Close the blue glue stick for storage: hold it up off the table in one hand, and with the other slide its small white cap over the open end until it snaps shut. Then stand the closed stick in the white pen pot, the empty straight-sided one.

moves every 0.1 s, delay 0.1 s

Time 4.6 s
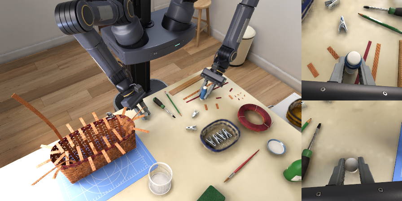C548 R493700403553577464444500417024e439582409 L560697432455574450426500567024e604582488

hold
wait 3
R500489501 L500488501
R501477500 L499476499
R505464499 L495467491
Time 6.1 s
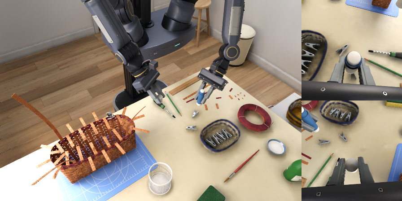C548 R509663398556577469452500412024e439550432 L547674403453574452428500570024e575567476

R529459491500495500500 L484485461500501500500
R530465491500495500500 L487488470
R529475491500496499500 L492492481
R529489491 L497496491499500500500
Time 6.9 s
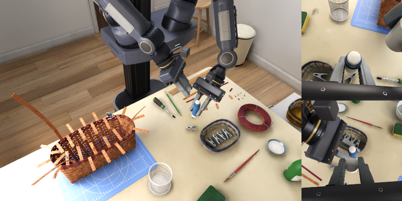C548 R533645389559577475461500408024e443551430 L539667383453574453430501571024e560571469

R503501500
hold
R500499501
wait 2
R504499499498500497500
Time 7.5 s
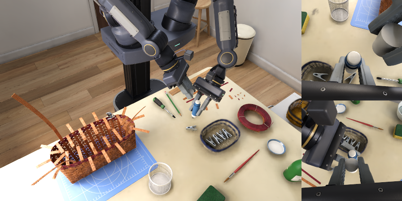C548 R535646388559577475461500408024e445552428 L539667383453574453430501571024e560571469

R509500497497500495500
R512501496496500494500
R513501495496500493500
R511502496497500494500
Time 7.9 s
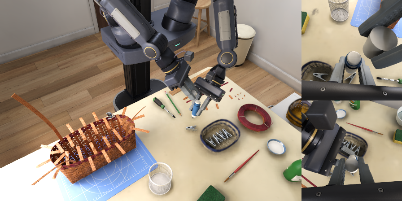C548 R538647386563572472461499408024e448552427 L539667383453574453430501571024e560571469

R508503497498500495500
R505503499
R503504500499500499500
R502504501
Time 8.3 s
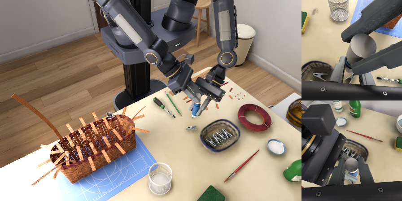C548 R542648384568567470461499408024e451554425 L539667383453574453430501571024e560571469

R500505501
R501503501
R502501501
R503501500501500501500
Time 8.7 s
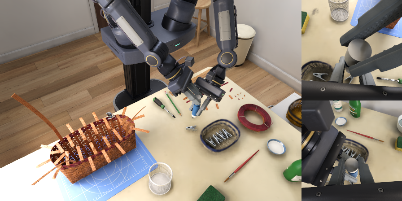C548 R542650384569566470461499408024e453554424 L539667383453574453430500571024e560571469

R503501500502500503500
R502501500502500506500
R501501501502500507500
R500500501502500506500
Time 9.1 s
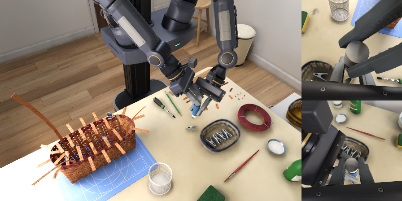C548 R543651384565570472461499408024e454555423 L540667383453574452429500571024e560571469

R500500501502500505500
R500500501
hold
hold
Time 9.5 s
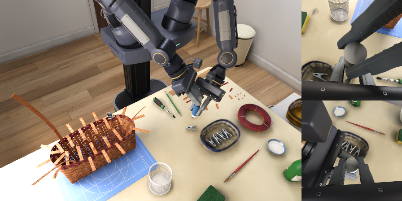C548 R543652384560576474461499408024e455554423 L539667383453574453430500571024e560571469

hold
R500502501
R500505501
R500507501
R500508501
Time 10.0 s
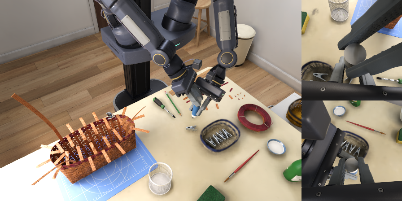C548 R543653384560576474461499408024e455555423 L539667383453574453430501571024e560571469

R500509501
R499510501
R499511501
R499512501
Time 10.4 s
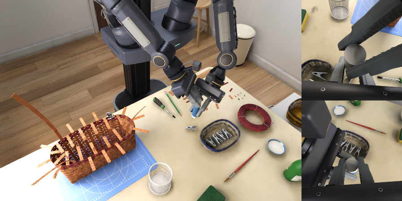C548 R543655384561575474461499408024e456555422 L540669383453575453429500571024e560572468

R499512501
R499511501
hold
R499510501
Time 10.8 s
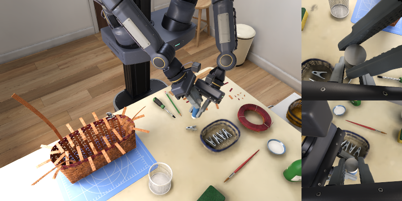C548 R543656384561575474461499408024e457556422 L540670384454575454429500571024e560572468

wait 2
R499504501
R499498501
R499495501
R500495501
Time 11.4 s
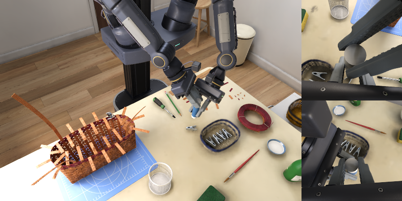C548 R543654384560575474461499408024e456555423 L539669383453575453430500571024e560571468

R500496501
R500497502
R500498502
hold
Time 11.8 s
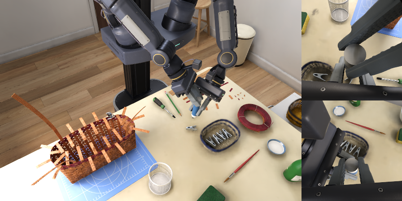C548 R543653384560576474461499408024e455555423 L539667383453574452430501571024e560571469

hold
hold
hold
R501499502
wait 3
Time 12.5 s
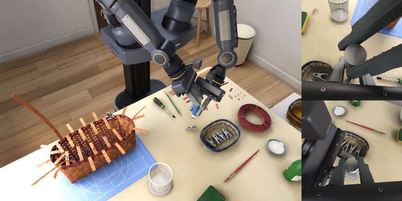C548 R543653384560576474461499408024e455555423 L539667383453574453430501571024e560571469

R500498501
R500497501
hold
hold
hold
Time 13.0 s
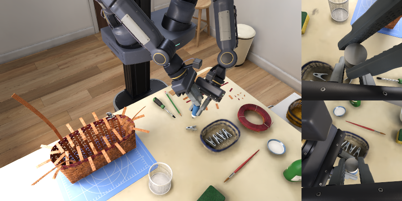C548 R543652384560576474461499408024e455554423 L539667383453574453430501571024e560571469

R500500502
R500502502
R501505501
R501508500501500501500
R500510499
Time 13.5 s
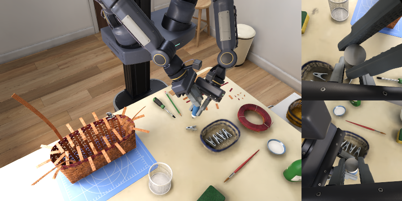C548 R543653384560576474461499408024e456555423 L539668383453574453430500571024e560571469

R499512499
R499513499
R499514498
R499514498
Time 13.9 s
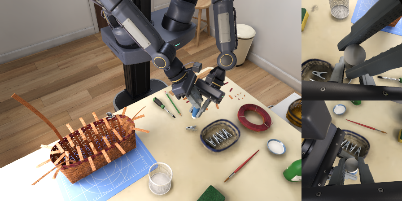C548 R543656384560576475461500408024e456556422 L540670383454575453429500571024e560572468

R498514498
R498514498501501502500
hold
R498512498
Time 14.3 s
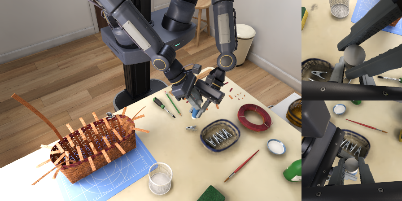C548 R543657384561576475461501408024e456557421 L540670383453575454429500571025e560573468

hold
hold
R498506499
R498501500
R499497502499500501500
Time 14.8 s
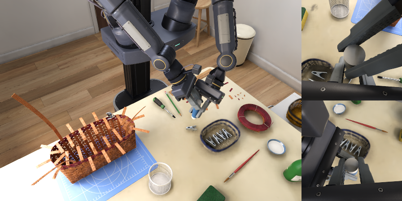C548 R543657384560576475461501408024e456557421 L540670383453575454429500571024e560572468

R499495502
R500494502
R500495502
R500496502
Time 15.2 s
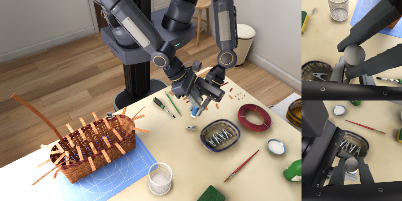C548 R543654384560576474461499408024e456556422 L539667383453574453430500571024e560571469

hold
hold
hold
L501501501500500500513
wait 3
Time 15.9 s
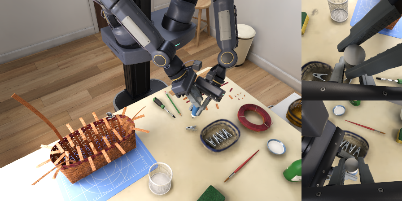C548 R543654384560576474461499408024e455555423 L539667383452574453430500571024e560570469

hold
hold
L502496504
L506489508
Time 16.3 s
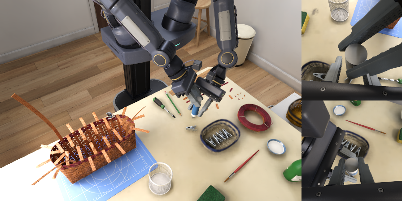C548 R543653384560576474461500408024e455555423 L539667383452574453430500571037e560571469

L512480513
L517473518
R499496499500502500500 L522470523e506475521
R497491495500506500500 L524471527
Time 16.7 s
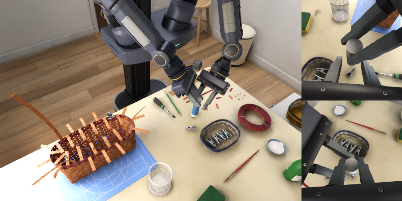C548 R543653384560576475461500408024e455555422 L544660388452574452429500571037e563564474

R493485490500510501500 L526474531
R490479485500514501500 L528480534
R488476482500517501500 L527486534
R487474480500518501500 L524490532
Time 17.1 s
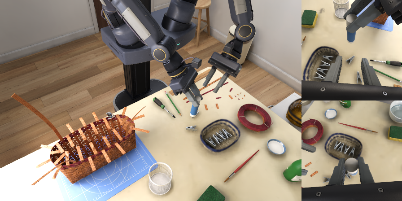C548 R540648380555577467449500414024e458550428 L555649400453574452429500571037e568553485

R487475480500518501500 L519493526
R486477480500519500500 L514494519
R486482482500519500500 L509497512
R486487484500519501500e523491516
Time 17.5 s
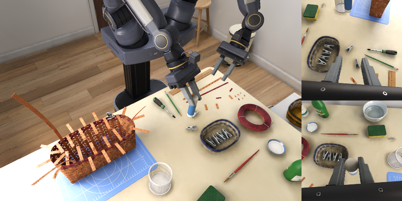C548 R535638371544577454427500431024e463543438 L564646412452574452429500571037e572549494

R487492485500519501500e527494514
R487499487500519501500
R486507489500519501500
R487514491500519500500
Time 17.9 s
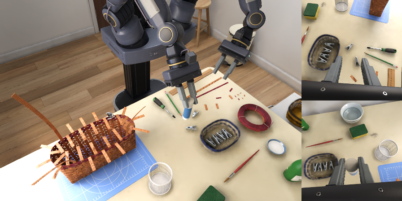C548 R529635364528578444411499454024e473540444 L565646413452574453430500571037e573548494

R487518492499519500500
R488518491499518500500
R490516490499518500500
R490514488499519500500
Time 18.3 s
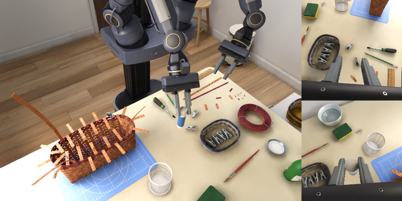C548 R524642359512578438402499481024e489543447 L565646413452574453430500571037e573548494

R491511487499519500500
R492509486499519500500
R492507485499518500500
R493505484499518500500
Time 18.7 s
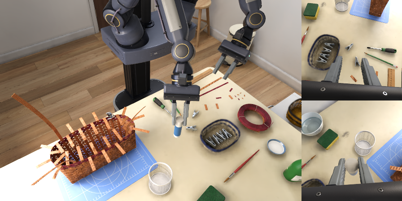C548 R520647353494577436400499509024e501550445 L565646413452574453430500571037e573548494

R494503483499518500500e507518482
R494503483499519500500e503519478
R493502483499517500500e503519479
R495501484499516500500e503520480
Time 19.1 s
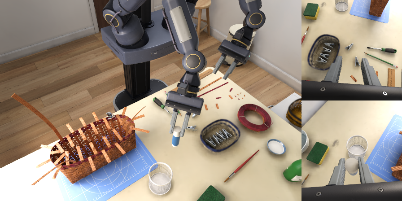C548 R517649346476576440407499536024e505557438 L565646413452574453430500571037e573548494

R496501488499513500500e502518483
R497501492499510500500
R498500495500506500500
hold
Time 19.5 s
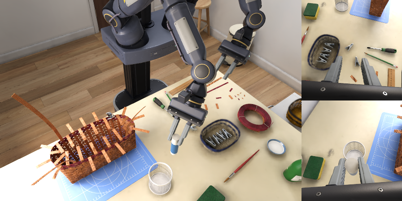C548 R516650340464575445416500555024e506564432 L565646413452574453430500571037e573548494

hold
hold
R493500493
R484501482e488507484
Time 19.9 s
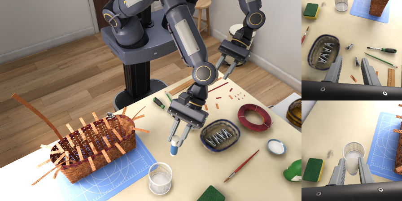C548 R515650339463576446417500556024e506565431 L565646413452574453430500571037e573548494

R476504472e480511476
R473507467500499499500e480516474 L499499501
R478519475
R487530486
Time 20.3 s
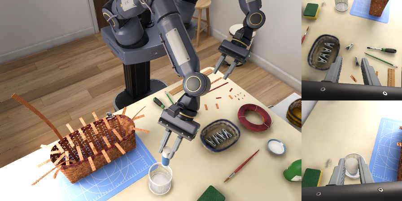C548 R506653328463576446417500556024e499570422 L564646413452574453430500571037e573548494

R495538495
R499539500
R500537502
R500533501
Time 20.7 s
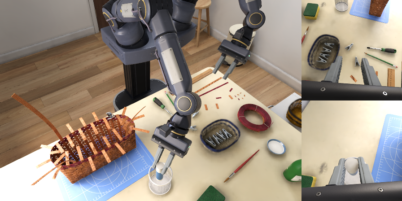C548 R503668324464576446417500555024e500580417 L564646413452574453430500571037e573548494

R500525501
R500519501
R500514502
R500511501
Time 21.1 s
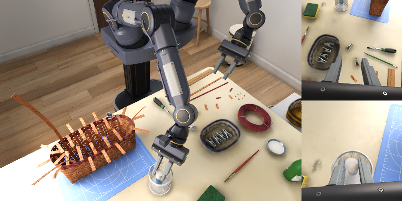C548 R503680324464576446417500555024e502588414 L564646413452574453430500571037e573548494

R500506501e504508500
hold
hold
hold
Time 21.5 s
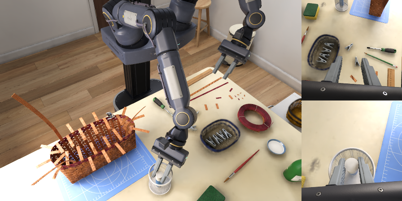C548 R503683324464576446417500555024e503590414 L564646413452574453430500571037e573548494

R499501502501500500510
R499501502500500500507
hold
hold
hold
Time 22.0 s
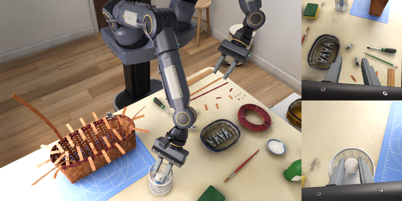C548 R503683324464575445417500555030e504590415 L565646413452574453430500571037e573548494

R500499500
R500493501
R500483501
R501474502
